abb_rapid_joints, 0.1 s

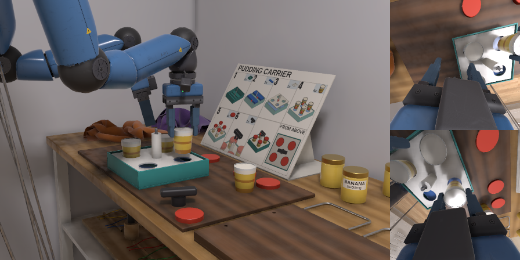R joints -23 12 92 0 -103 -52, 473 -47 126, 0 0 -100, 97 -25 0, 51. L joints -14 -3 109 2 -92 -8, 455 112 132, 23 -9 -97, -39 -92 0, 66. Torso joints 845. Base. Camera -97 -1034 393, 51 83 -23, 85 -52 0
T_ROB_R: MoveAbsJ [-23.2,11.8,91.6,0.1,-103.3,-52.1], vmax, fine, tool0;
T_ROB_R: g_MoveTo 50.9;
T_ROB_L: MoveAbsJ [-14.4,-2.8,109.1,1.9,-92.3,-8.0], vmax, fine, tool0;
T_ROB_L: g_MoveTo 65.6;
Set_torso [845.0];
Set_base [0.0,0.0,0.0];

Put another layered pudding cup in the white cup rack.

T_ROB_R: MoveAbsJ [-23.3,11.6,89.9,0.1,-101.4,-52.1], vmax, fine, tool0;
T_ROB_R: g_MoveTo 46.0;
Set_base [0.1,0.1,0.0];
